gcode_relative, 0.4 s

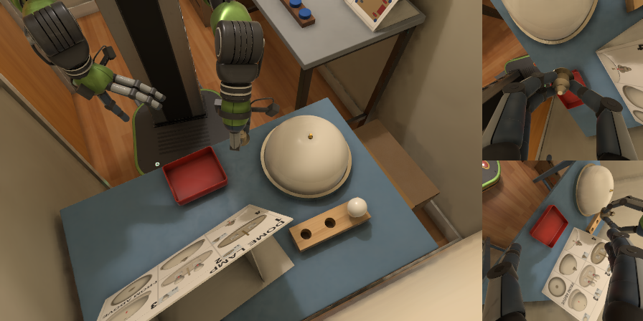R 421 1 238, 26 58 -77, 32 70 64, 126, tips 0 -75 146, 12 74 147, -12 74 147. L 518 215 197, -7 2 -100, 93 -36 -7, 13, tips 0 16 144, 12 -16 145, -12 -12 145. Base. Camera 933 168 868, -46 5 -89, 20 98 -5

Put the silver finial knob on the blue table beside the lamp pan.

T1 G91 G1 X-0.1 Y-0.1 Z-35.7
T2 G91 G1 X0.7 Y0.2 Z-35.5 A0.0 B0.0 C0.0 S0.6
